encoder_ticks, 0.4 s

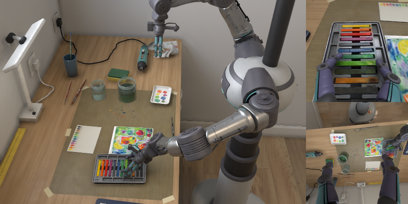R joints 152 4 27 73 -16 -84 -65, 357 -105 1114, 0 0 -100, 0 100 0, 83, tips 0 -50 96, 8 49 97, -8 49 97. L joints 83 33 53 88 19 46 14, 458 176 775, 72 4 -69, -1 -100 -7, 64, tips 0 39 96, 8 -30 98, -8 -41 97. Torso joints 302. Camera 302 1036 1831, 5 -76 -65, -100 -7 0
3781,2099,2359,2881,1866,1095,1305,83,0,-50,96,8,49,97,-8,49,97,2989,2422,2649,3050,2265,2566,2208,64,0,39,96,8,-30,98,-8,-41,97,302

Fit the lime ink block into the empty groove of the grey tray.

3779,2098,2359,2878,1866,1094,1305,83,0,-50,96,8,49,97,-8,49,97,2977,2415,2649,3034,2257,2559,2214,49,0,31,97,8,-30,98,-8,-28,98,302
